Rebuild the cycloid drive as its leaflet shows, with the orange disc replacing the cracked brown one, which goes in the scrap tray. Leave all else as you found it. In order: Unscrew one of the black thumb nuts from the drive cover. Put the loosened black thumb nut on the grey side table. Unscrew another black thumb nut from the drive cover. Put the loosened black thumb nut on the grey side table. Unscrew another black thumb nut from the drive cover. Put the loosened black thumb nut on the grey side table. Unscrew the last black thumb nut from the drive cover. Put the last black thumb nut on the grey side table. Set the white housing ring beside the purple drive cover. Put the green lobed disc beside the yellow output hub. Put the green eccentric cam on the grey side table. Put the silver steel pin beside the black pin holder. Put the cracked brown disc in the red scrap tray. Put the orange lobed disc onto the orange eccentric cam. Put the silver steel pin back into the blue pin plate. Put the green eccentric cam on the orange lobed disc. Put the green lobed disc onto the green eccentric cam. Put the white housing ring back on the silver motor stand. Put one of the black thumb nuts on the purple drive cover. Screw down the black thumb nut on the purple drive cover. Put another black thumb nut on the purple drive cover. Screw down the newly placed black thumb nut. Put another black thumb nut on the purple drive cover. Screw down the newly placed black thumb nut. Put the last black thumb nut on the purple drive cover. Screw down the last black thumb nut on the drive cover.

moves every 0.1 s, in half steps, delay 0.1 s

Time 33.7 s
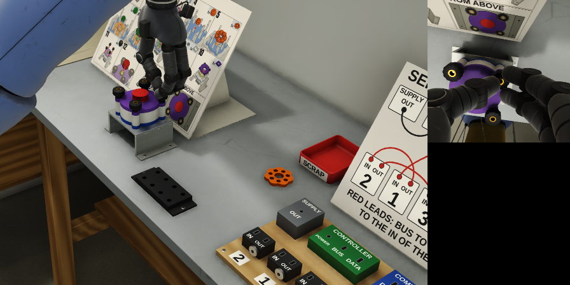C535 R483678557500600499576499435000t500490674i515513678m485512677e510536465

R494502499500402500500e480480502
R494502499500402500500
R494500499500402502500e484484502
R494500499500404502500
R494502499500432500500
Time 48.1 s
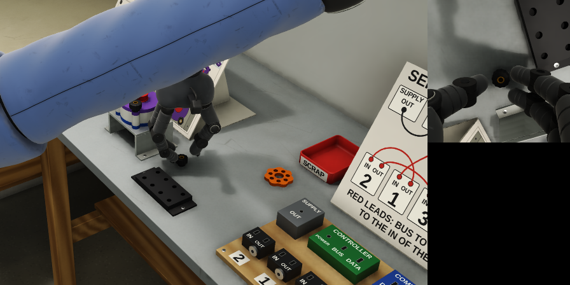C535 R496700535500600500403500476026t500475677i515524678m485523678e537568445

R490406513500552500500t500504499i500496499m500498500e480458483
R481402524500580500500t500501500i500499500m500501500e478462497
R469414541498590502500t500505499i500496499m500497500e479468522
R461430554498590502500t500501500i500499500m500499500e479476544
R456448563498588500500t500503499i500498499m500498499e479484558
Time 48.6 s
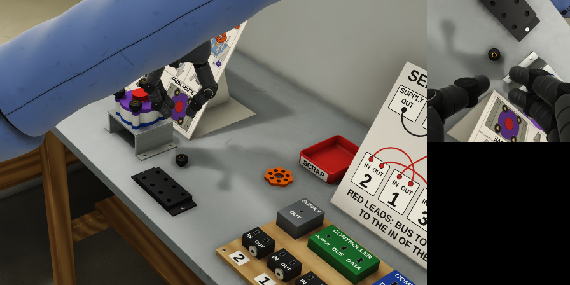C535 R493677540500600501404500527022t500478676i515521678m485523678e531556444

R452460567500586500500t500499501i500500501m500499501e478490566
R449472568500586500500t500503500i500498500m500498500e481498570
R451484569500586500500t500507498i500495499m500495499e485508573
R454498565500588502500t500499500i500501500m500499500e487516571
R461512552502588502500t500496501e495526560
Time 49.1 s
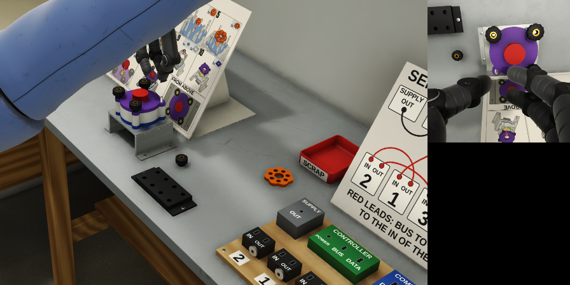C535 R480667558500600500455501589014t500482676i515518677m485520677e525553463

R469524541502588500500i500503501m500502501e502534551
R477528527502580500500e494514535
R488530513502570500500e492500519
R494520503502546500500e499504508
R498508500502520500500e506510501
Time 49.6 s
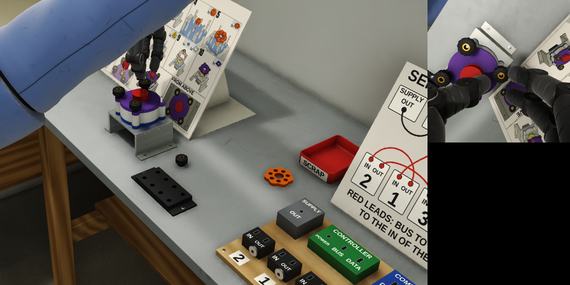C535 R474674568500600500531500595019t500478677i515521678m485520678e522556475

hold
R498498500
R496498500500498500500t500501500i500499500m500499500
R496506500t500502500i500498500
R498518500t500506498i500495499m500496499
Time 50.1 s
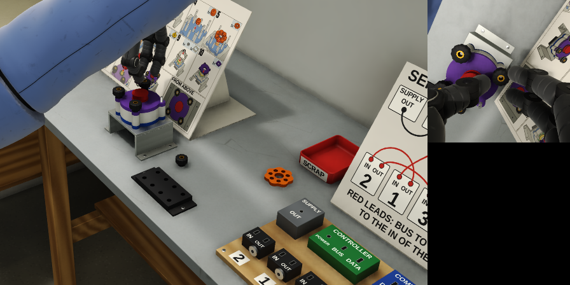C535 R473675568500600500539500592019t500478677i515520678m485520678e522557475

R498520502500498500500t500505500i500495500m500495500
R498510502500496500500i500495500
R496502500500494500500t500500501m500496500
R496500500500492498500t500502499i500499499m500499499
R498500500500470498500t500503499i500498499m500498499
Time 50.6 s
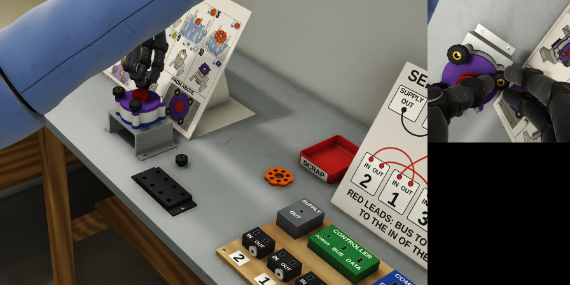C535 R473679568500600500536500593010t500483676i515515678m485516678e523559477

R500500500500434500500t500505499i500496499m500497499e492488497
R500500498500412500500
R500500500500404500500t500504499e488482497
R500500500500402500500
R500502502500404498500e488482501
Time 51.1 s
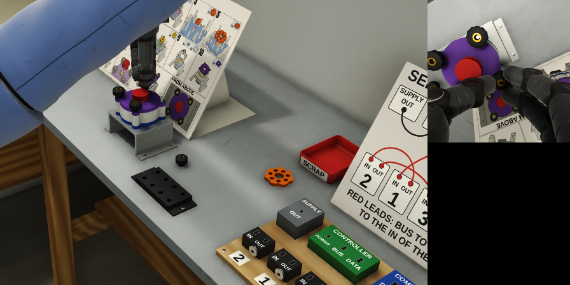C535 R474679568500600500476500597007t500485676i515515678m485515678e521555476

R500502502500404498500
R500500502500404498500e486480502
R500502502500404500500
R500502502500404500500e484480502
R498500504500402498500
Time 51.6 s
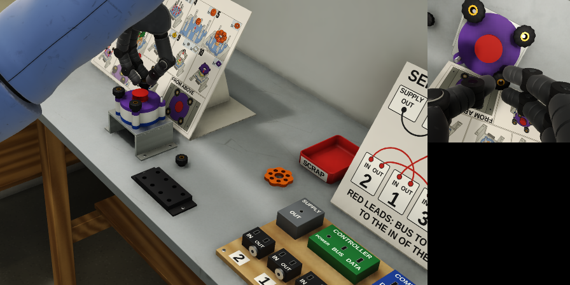C535 R474679568500600500409500542007t500485676i515514678m485514678e517549476

R498502504500402498500e481480506
R498502504500404500500
R498502502500404500500e481480504
R496502503500404500500
R496502503500402498500e477478505
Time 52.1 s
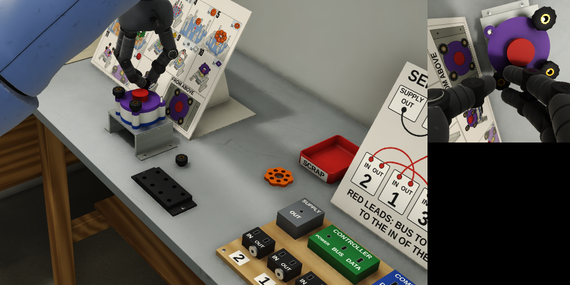C535 R475679569499600500411499454007t500485676i515515678m485514678e511543477

R494502501502400498500
R494502501502398500500e477478503
R494502501500398500500
R494502501500400498500
R494502499500400500500e473478507
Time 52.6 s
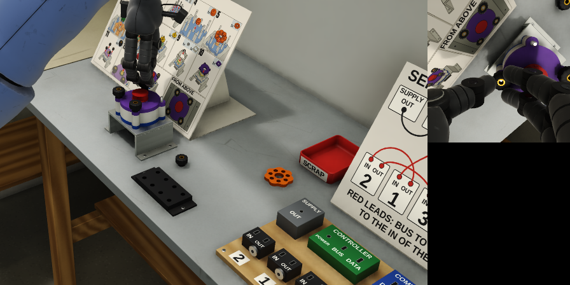C535 R474679570500600500484500401007t500485676i515515678m485514678e503536478

R494502499500400500500
R494502499500398500500
R494502497500398500500e471478505
R494502497500400500500t500503499m500496499
R494502497502400500500
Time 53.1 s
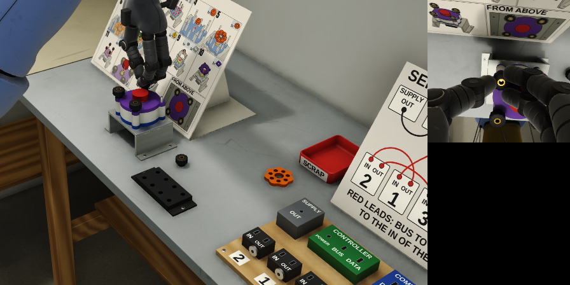C535 R473678569500600499571500429007t500485676i515514678m485514677e495529479

R496502498502400500500e471480507
R496502498500400500500
R496502498500398500500
R496502498500398500500e467482508
R498502498500408500500
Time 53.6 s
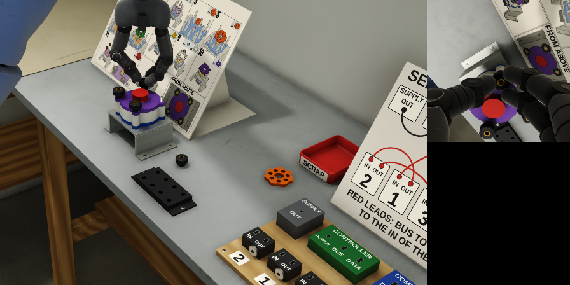C535 R473678569500600500599500516006t500485676i515514678m485514678e486522480

R496502498500446500500
R496502500500482500500
hold
R496502500
Rt500502499i500498499m500498499
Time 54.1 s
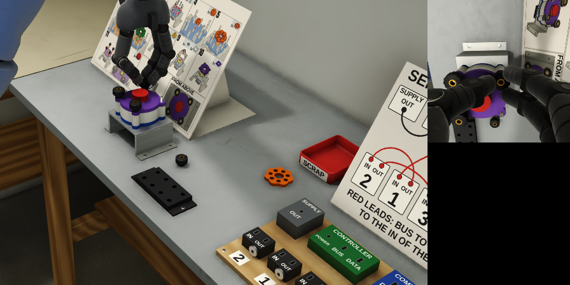C535 R473678568500600500583500555006t500485676i515514678m485514678e481519481

R496498500500502500500t500501500i500499500m500499500e514508500
R496496500500514500500t500499500i500501500m500501500e537522492
R496498502500550500500t500498500i500503500m500502500e589556485
R498498502500582500500t500497500i500504500m500503500e600570486
R500498502500596500500i500503500
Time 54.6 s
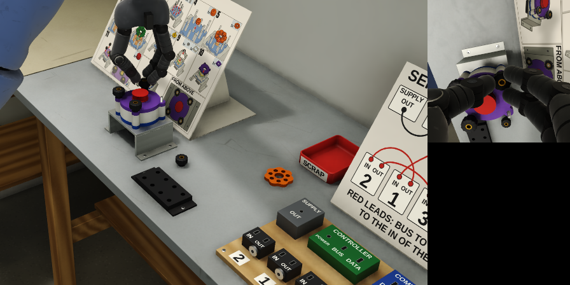C535 R473678569500600500595500532010t500484676i515516678m485516678e490525479

R496498503500598500500
R494498503500598500500t500499500
R496498502500598500500e528528503
R500498502500600500500t500499500
R500498502498600500500t500499500m500501500
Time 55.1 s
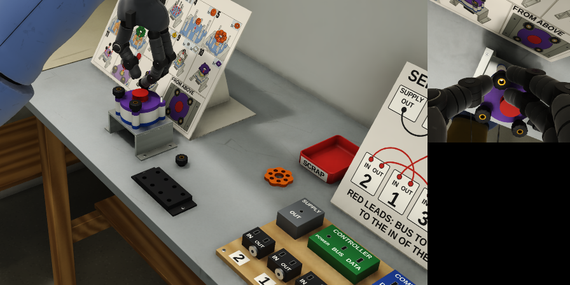C535 R473678569500600500582500443014t500482676i515518678m485518678e503535477

R500498502500598500500e524528503
R498500502500598500500
R498498500500598500500e524528499
R500498500500598500500
R500498500500598500500e524528501
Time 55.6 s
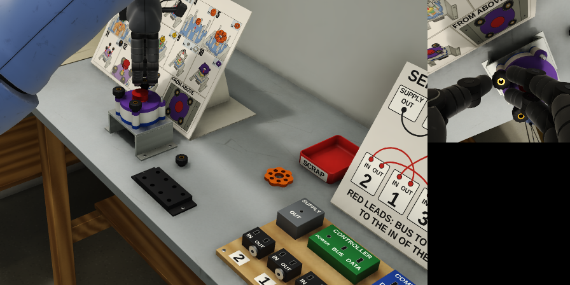C535 R474678570500600500503500400015t500481676i515518678m485518678e510542477

R500498500500598500500
R500498498500598500500e522528501
R500498498500598500500
R498498498500598500500e520528500
R498498500500598502500
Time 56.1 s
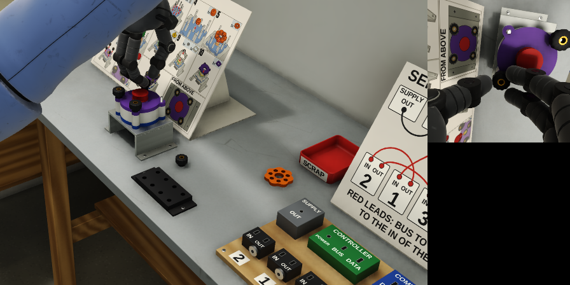C535 R474678569500600501421500438015t500481676i515518678m485518678e516549476

R498498498500596502500e516524500
R498498498498594500500
R496498498498594500500
R494498497500594500500e518526500
R497500496500594500500
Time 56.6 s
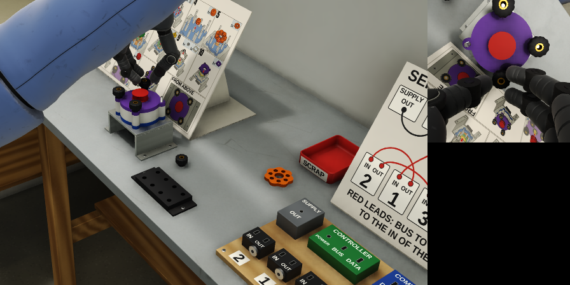C535 R475678569500600500403500524015t500481676i515518678m485518678e521555476

R496498498500594500500e514522500
R496498500500594500500
R494498499500594500500e512522501
R494498499500594500500
R494498499500594500500
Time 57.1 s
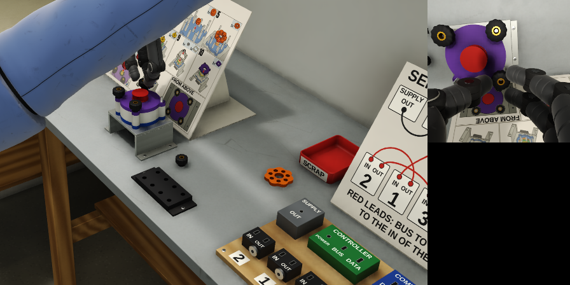C535 R474678568500600500458500591015t500481676i515518678m485518678e524561476

R496498500500594502500e512522501
R496498500500594502500
R494496501500592500500t500501500i500499500m500498500
R494500501500562500500t500504500i500495500m500495500e502508504
R496504500e492488501
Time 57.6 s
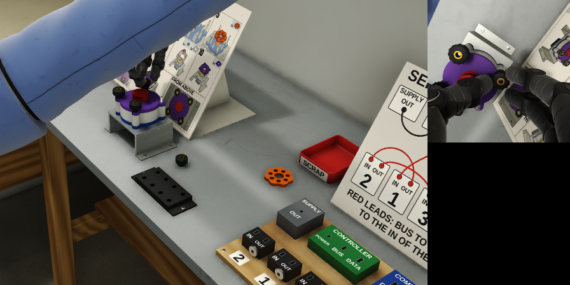C535 R473678568500600500542500591014t500481676i515517678m485518678e527567477

R496500500500500500500t500501500i500499500m500499500e490482499
R496500500500492500500t500503499i500498499m500498499e490482499
R498500500500464500500m500497498e490482499
R500500498500428498500t500504499i500496499m500496499
R500500498500408498500e492486497
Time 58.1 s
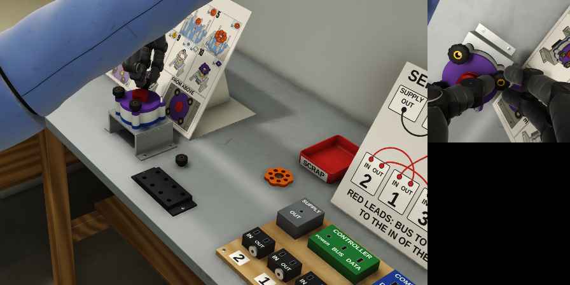C535 R474679568500600500528500596009t500484676i515515678m485515677e524561477

R500500500500404500500i500496499
R500500500500402500500e490484497
R500500500500406500500t500504499m500496499
R500500500500410500500
R500500502500412500500
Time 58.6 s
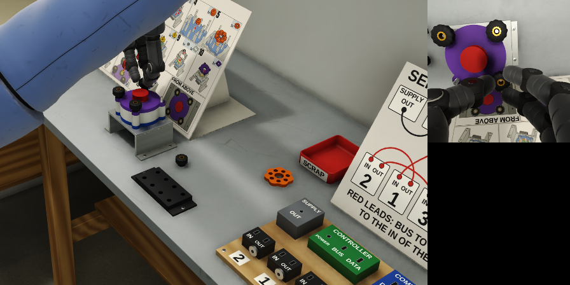C535 R474678568500600500443500582007t500484676i515514678m485514678e521556476

R500500502500408498500
R500500502500404498500
R498500504500402498500
R498502504500402498500e485482504
R498502502500402500500
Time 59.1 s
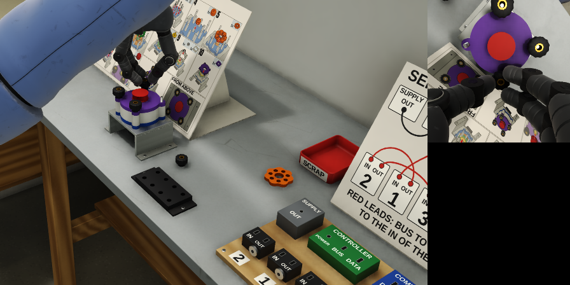C535 R475678569500600500400500507007t500484676i515514678m485514678e519552476

R498500502500404500500e485482504
R498500504500404498500
R496502503500402498500e481480506
R496502502500402500500i500496499m500496499
R496502502500402500500e479480504
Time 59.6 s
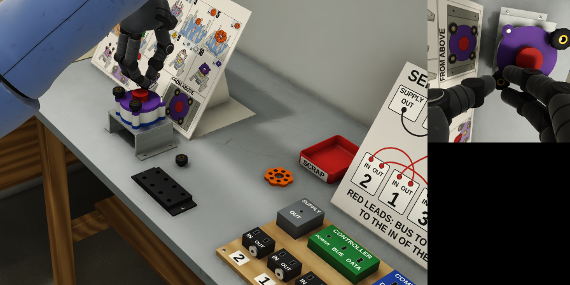C535 R474678569500600500434500425006t500485676i515514678m485514678e513546477

R496502502500402500500
R496502502500402498500
R494502501502404498500e479478506
R494502499502404500500
R496502500500402500500e477478503
